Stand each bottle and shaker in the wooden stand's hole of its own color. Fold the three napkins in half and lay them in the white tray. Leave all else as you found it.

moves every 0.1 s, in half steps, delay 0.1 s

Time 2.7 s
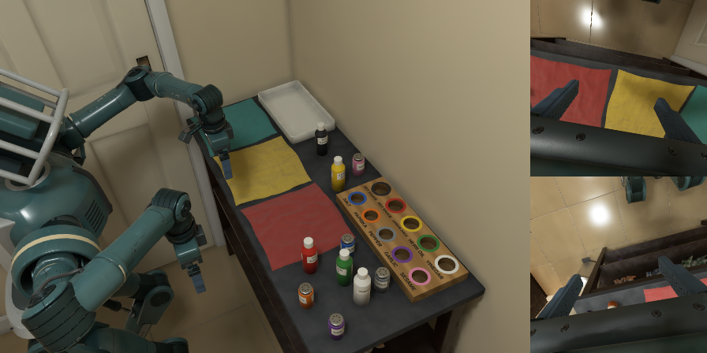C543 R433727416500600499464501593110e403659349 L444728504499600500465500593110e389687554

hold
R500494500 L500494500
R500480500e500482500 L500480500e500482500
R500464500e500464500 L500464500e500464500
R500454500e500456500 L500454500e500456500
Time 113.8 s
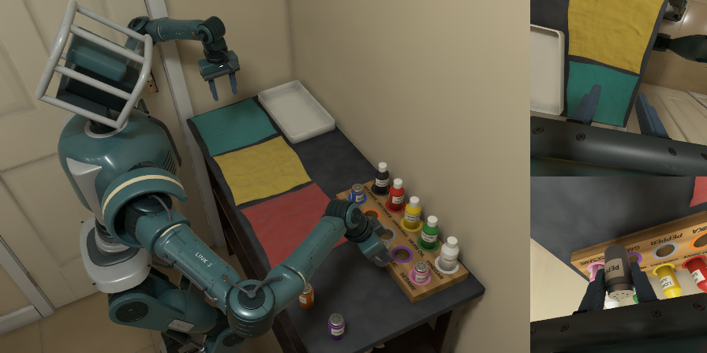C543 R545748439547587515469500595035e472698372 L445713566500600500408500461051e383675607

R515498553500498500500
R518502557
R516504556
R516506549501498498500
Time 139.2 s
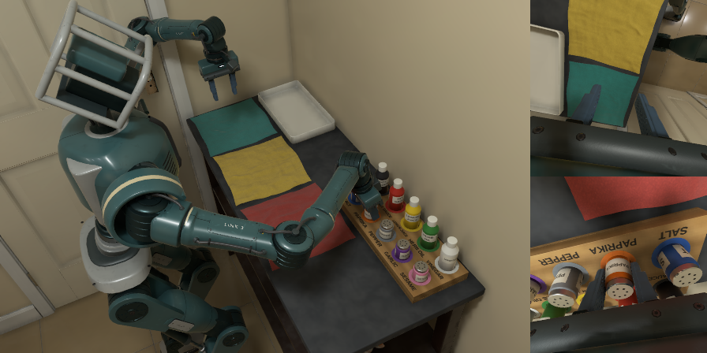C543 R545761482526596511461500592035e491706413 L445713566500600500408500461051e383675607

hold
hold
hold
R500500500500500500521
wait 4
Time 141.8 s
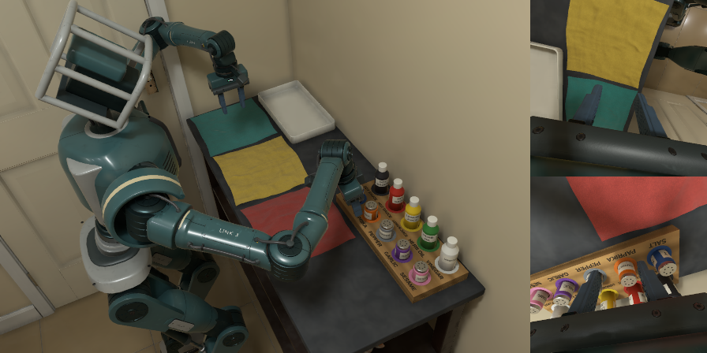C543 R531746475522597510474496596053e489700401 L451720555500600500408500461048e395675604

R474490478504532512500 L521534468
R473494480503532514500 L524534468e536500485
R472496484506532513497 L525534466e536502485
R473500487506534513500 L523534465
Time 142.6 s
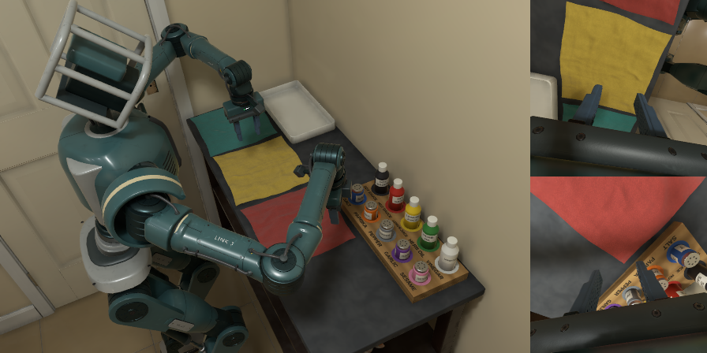C543 R519744467508599509525489596050e486701394 L461735540500600500408500461048e412679597

R477508492506532513497 L524530463
R477508492504532512500 L523528465
R479510491504534512500 L523528465
R478512493504534512500 L524530463
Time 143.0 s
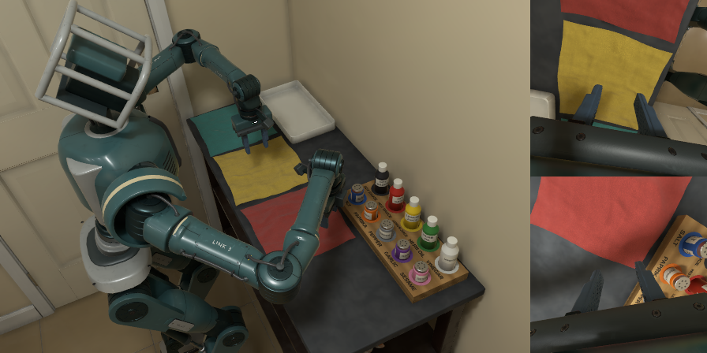C543 R513745465501599512549489586047e484702390 L466742532500600500408500461048e421682591

R478512493506532513500 L525530462
R478512493507530512500 L525530462
R478514493505530510500 L524530463
R480514494502530511500 L523528465
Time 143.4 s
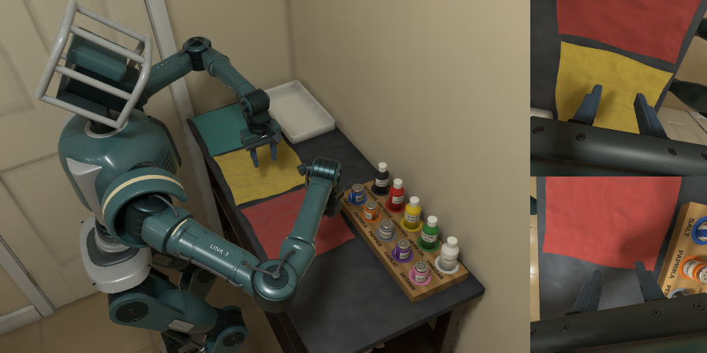C543 R508748464495598517570491571047e482703386 L472748523500600500408500461048e428685584

R482514495503526509500 L522526467
R483520496503522509500e489500483 L521526468
R483524496504520508500 L520524470
R485526497503518507500 L518522473
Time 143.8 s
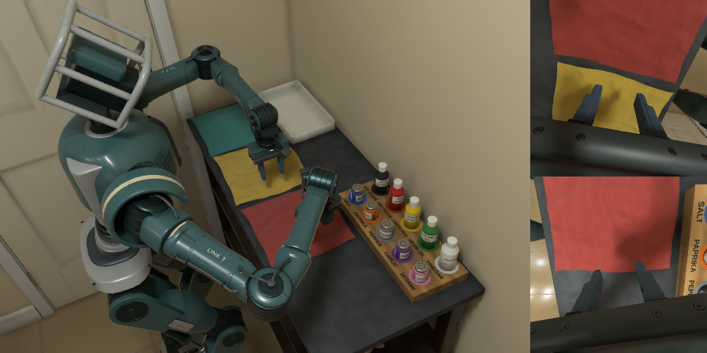C543 R504752463491597521584496554047e479704383 L477755516500600500408500461048e434689577

R487526498501516506500 L514520475
R490522501502514504500 L513516480
R490518501502510504500 L510514485
R493512500501506503500 L508510488
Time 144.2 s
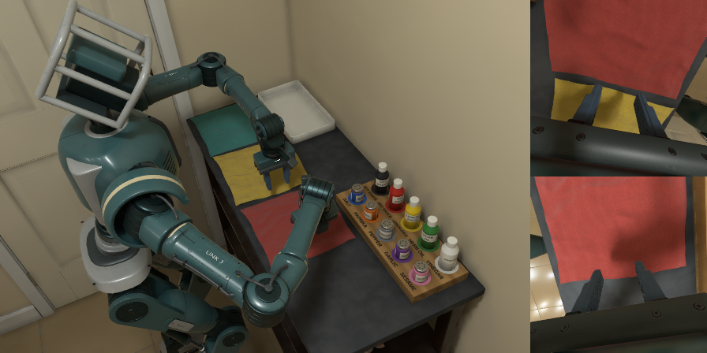C543 R502757462490597524590498544047e477706380 L480759511500600500408500461048e438692572

R496508499501504503500 L505506492
hold
R500500500500502500500
L500500500
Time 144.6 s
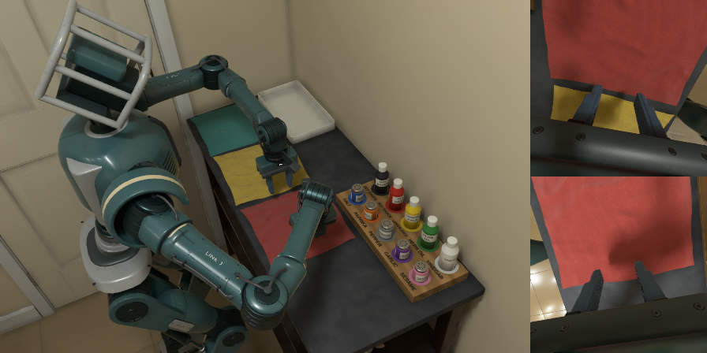C543 R500759462489596525592500540047e476706380 L481761508500600500408500461048e439693570

R500500500
hold
R501500496 L502500497 B500500502
R501500491500502500500 L504500493 B500501504
R502500487 L505500489500502500500 B499501507
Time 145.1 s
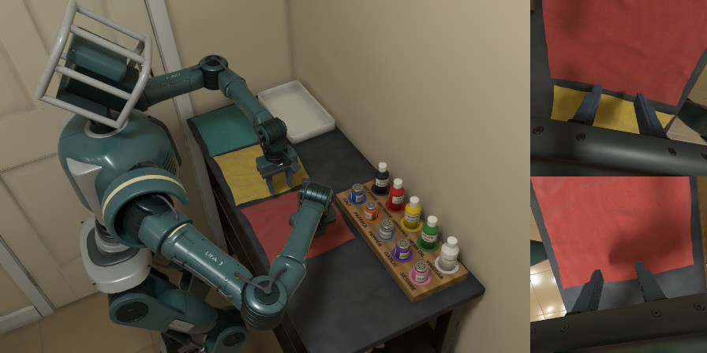C543 R500759462489596525592500539047e476706380 L481761508500600500408500461048e439693569

R500500481500504500500 L508500484500504500500 B499501510
R499500476500506500500 L509500479500506500500 B499502513
R501500472500506500500 L511500476500508500500 B499502515
R502500468500506500500 L512500474500506500500 B498502517
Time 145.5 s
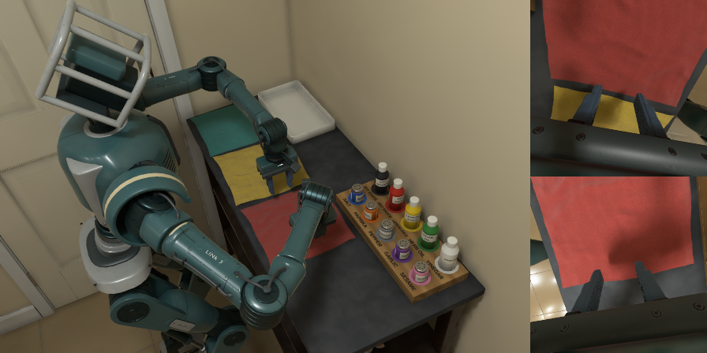C543 R500759462489596525592500539047e476705379 L482761508500600500408500461048e438693568

R502500463500508500500 L514500468500508500500 B498502519
R501500462500508500500 L515500467500508500500 B498503521
R501500462500508500500 L516500468500508500500 B498503522
R502500461500508500500 L515500467500508500500 B498503522
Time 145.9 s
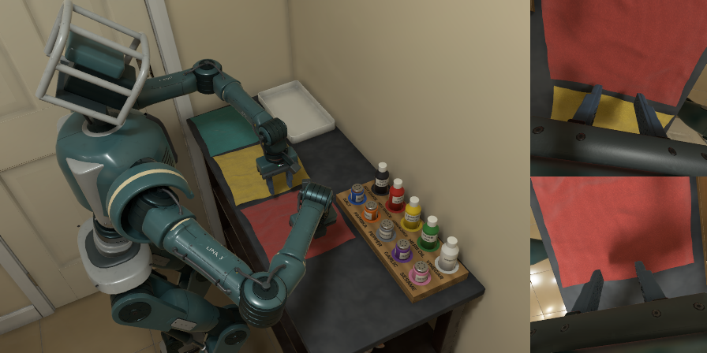C543 R500759462489596525592500539047e476702379 L482761508500600500408500461048e434694565

R503498459500510500500 L514500464500508500500 B498503522
R503500459500510500500 L516500465500510500500 B499503521
R502500461500508500500 L516500468500510500500 B499503521
R501500465500508500500 L515500469500508500500 B498502520
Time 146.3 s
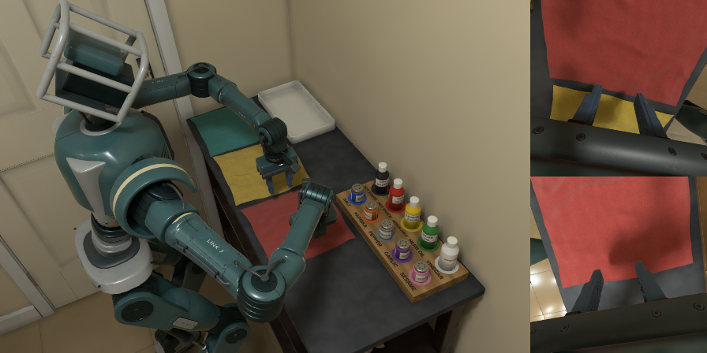C543 R500759462489596526592500539047e476698380 L482761508500600500408500461048e431694562

R500500467500508500500 L513500470500506500500 B498502519
R501500469500506500500 L510500473500506500500 B498502516
R500500474499504502500 L510500481500506500500 B499502514
R502500479500504500500 L509500482498504499500 B499502512
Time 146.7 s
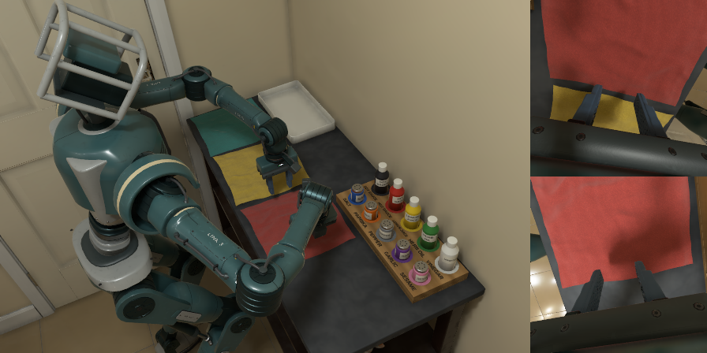C543 R500759462489596526592500539047e476694381 L482761508499600500408500461048e427694559

R502500482500504500500 L507500486498504499500 B499501509
R500500488 L504500491 B500501506
B500500503
hold
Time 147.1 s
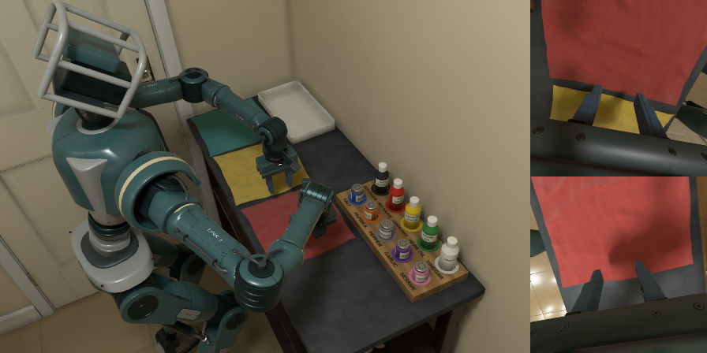C543 R500759462489596526592500540047e476692381 L481761508500600499408500461048e425695558

L500500500
hold
R500500500
hold
hold
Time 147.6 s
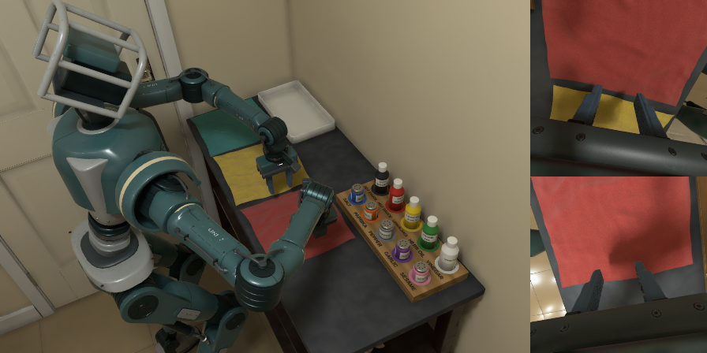C543 R500759462489596526592500540047e476692381 L482761508500600499408500461048e425695557

R499510504 L499510497
R498518506 L499518494
R498524506 L499524494
R498526506 L501526496
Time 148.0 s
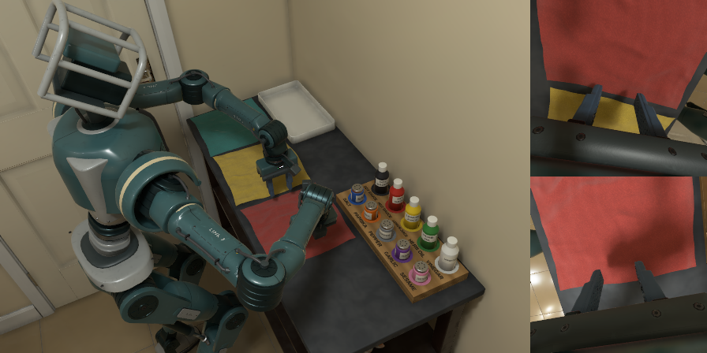C543 R500762463489596525592500540047e477693382 L481763508500600499408500460048e425696557

R498526506 L501526496
R499524502 L499524497
R500522500 L501522498
R500520500 L500520500
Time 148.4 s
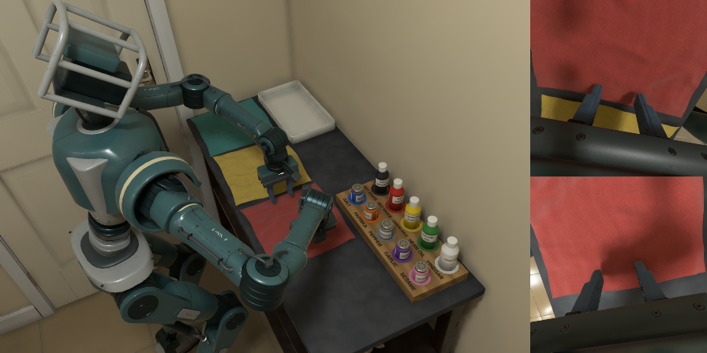C543 R500767464489596525592500540047e478695383 L481769507500600499408500460048e426699555

R500516500 L500518500
R500514500 L500514500
R500512500 L500510500
R500510500 L500508500
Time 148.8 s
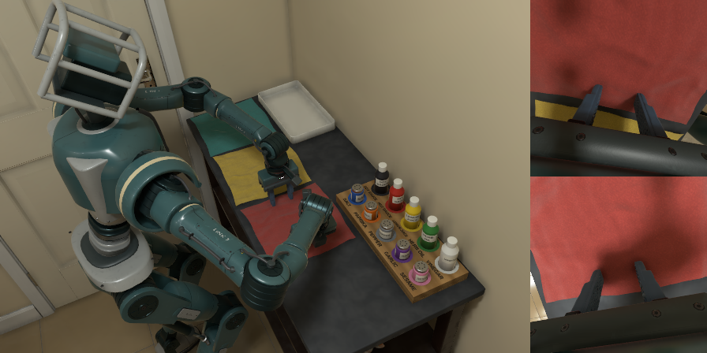C543 R500771464489596526592500540047e478696384 L481773507500600499408500461048e425701555

L500506500
R500504500500500500497
hold
hold
R500504500499500502508
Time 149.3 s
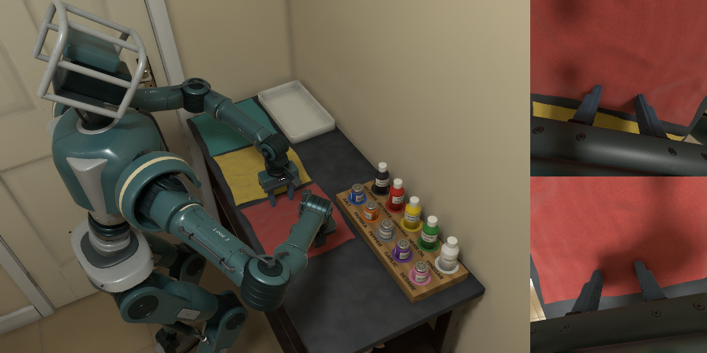C543 R500771464489596526592500540047e478696384 L481774507500600499408500461048e425702554

R500504500499500502490
hold
R498504499500500500505
hold
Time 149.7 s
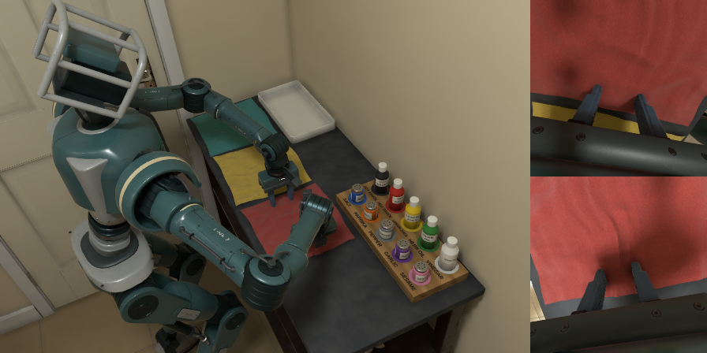C543 R500771464489596526592500540037e478696384 L481774507500600499408500461048e425702554

hold
hold
L500502500
L500504500
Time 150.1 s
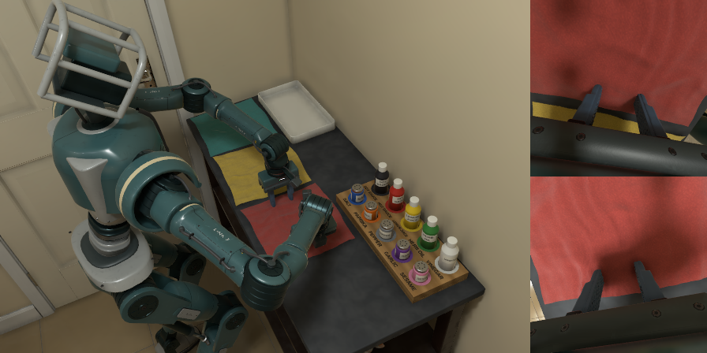C543 R500771464489596526592500540045e478696384 L481774507500600499408500461048e425702554

hold
hold
L500500500500500500497
hold
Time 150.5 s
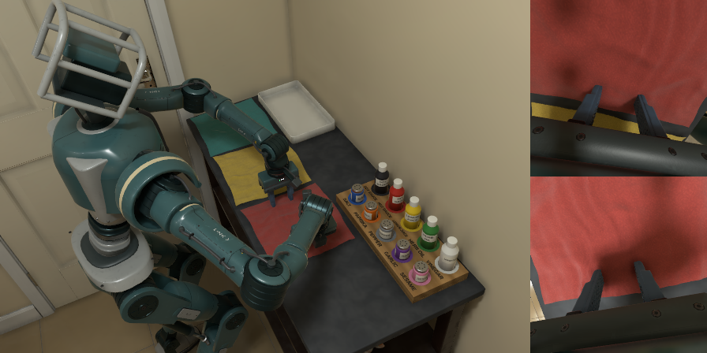C543 R500771464489596526592500540045e478696384 L481774507500600499408500460048e425702554

hold
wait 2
R498504499499500502493 L500502500500500500495
R498504499499500502490 L500504500500500500490
hold
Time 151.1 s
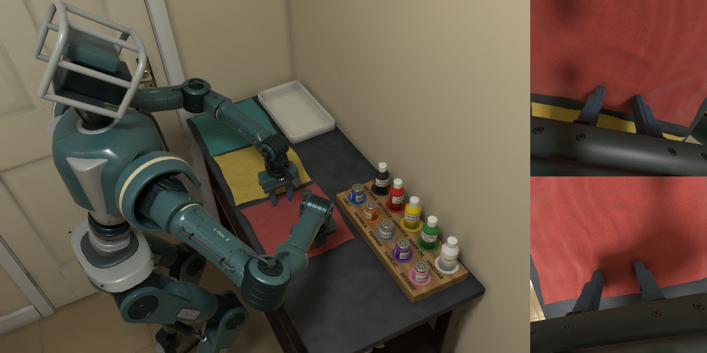C543 R500771464489596526592500540042e478696384 L481774507500600499408500461040e425702554

hold
hold
R497504498500500500493 L502504501500500500494
hold
R498504499499500502500
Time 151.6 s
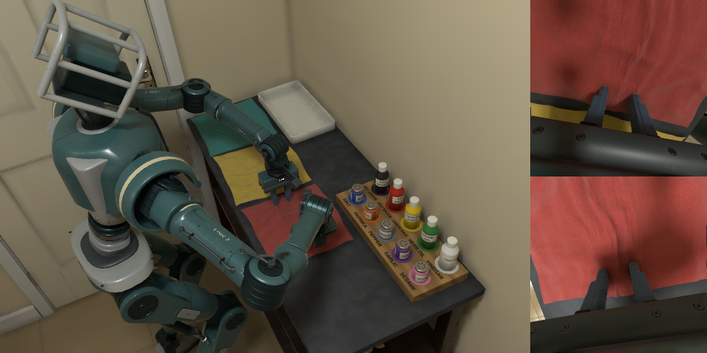C543 R500771464489596526592499540029e478696384 L481774507500600499408500460029e425702554

hold
hold
R498504499500500500496 L500504500500500500495
hold
